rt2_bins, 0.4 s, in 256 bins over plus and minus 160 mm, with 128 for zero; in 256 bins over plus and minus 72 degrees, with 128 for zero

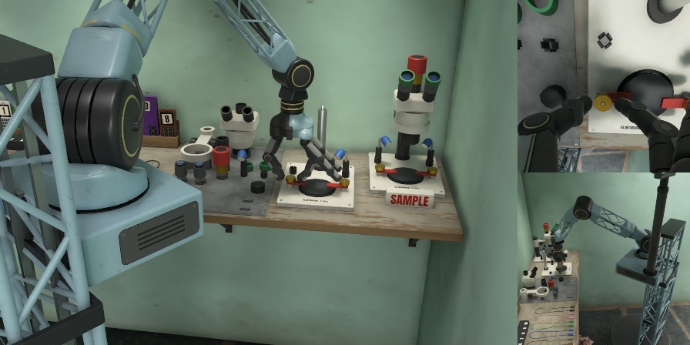R 718 207 54, 0 -1 -100, 61 -79 0, 32, tips 0 -29 176, 30 122 159, 0 26 178, -30 123 158. Base. Camera -305 -753 717, 62 66 -43, 73 -69 -1

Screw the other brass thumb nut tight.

0 129 127 128 128 128 121 239 128 131 128 128 128 128 128 125 128 128 128 128 128 128 128
